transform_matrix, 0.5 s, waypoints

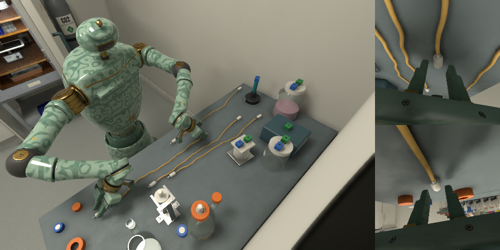R 456 -486 30, -22 -68 -70, 95 -30 0, 27. L 628 52 29, 29 50 -82, -87 49 -1, 32. Base. Camera 921 -489 772, -39 55 -74, 85 52 -6
right matrix: 0.212 0.953 -0.219 0.456 0.671 -0.304 -0.676 -0.486 -0.710 -0.004 -0.704 0.030; gripper: 0.027
left matrix: -0.392 -0.874 0.287 0.628 -0.716 0.486 0.501 0.052 -0.577 -0.009 -0.816 0.029; gripper: 0.032
base: 0.000 0.000 0.000

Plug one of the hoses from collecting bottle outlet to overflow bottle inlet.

right matrix: 0.212 0.953 -0.217 0.456 0.673 -0.304 -0.675 -0.486 -0.709 -0.003 -0.705 0.016
left matrix: -0.387 -0.877 0.283 0.628 -0.719 0.480 0.503 0.052 -0.577 -0.009 -0.817 0.016
